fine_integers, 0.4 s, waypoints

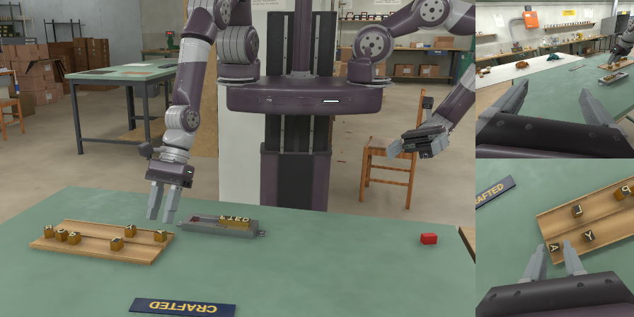R 457 -327 914, 44 -17 -88, -37 -93 0, 32. L 304 245 1033, 82 -56 -7, -55 -77 -31, 94. Base. Camera 1263 -89 1312, -95 -8 -31, -8 100 0
45704,-32710,91397,29112,-5531,7245,3213,30395,24520,103274,19433,-9613,19998,9400,0,0,0

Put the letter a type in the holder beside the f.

46103,-32596,88808,29201,-5091,7372,3213,30373,24540,103294,19423,-9619,20015,9400,-4,-1,6
